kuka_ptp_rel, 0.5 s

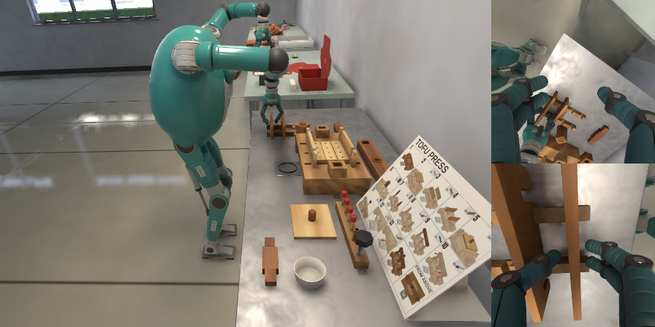R joints 94 22 -97 99 83 -66 -82, 341 48 808, -1 1 -100, -100 1 1, 29, tips 0 -24 145, 12 23 147, -12 23 147. L joints 78 102 -52 130 -68 92 80, 310 332 1067, 0 0 -100, 86 51 0, 60, tips 0 39 146, 12 -38 147, -12 -38 147. Torso joints 482. Base. Camera 290 -1419 1418, -6 86 -51, 100 4 -5

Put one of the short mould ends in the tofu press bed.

R: PTP_REL {A1 -0.16, A2 -0.05, A3 -0.10, A4 -0.12, A5 -0.15, A6 0.10, A7 -0.04}
R: GRIP(19.5)
R: SET_thumb({thumb_x 0.0, thumb_y 3.6, thumb_z 0.0})
R: SET_index({index_x 0.0, index_y -6.5, index_z -0.4})
R: SET_middle({middle_x 0.0, middle_y -4.6, middle_z 0.1})
L: GRIP(60.6)
